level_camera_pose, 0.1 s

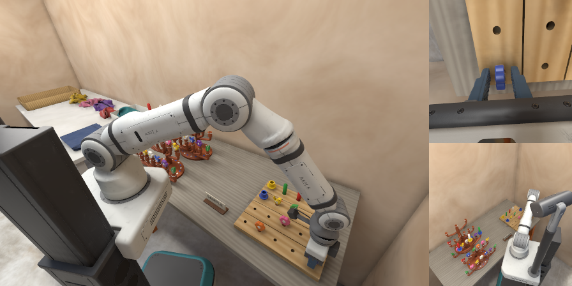R 262 643 314, 1 100 0, 64 0 77, 32. Base. Camera 667, -4 53 85, 100 8 0
R565661329501600500564500577032 B500500500

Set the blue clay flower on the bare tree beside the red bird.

R565661329501600500564500577000
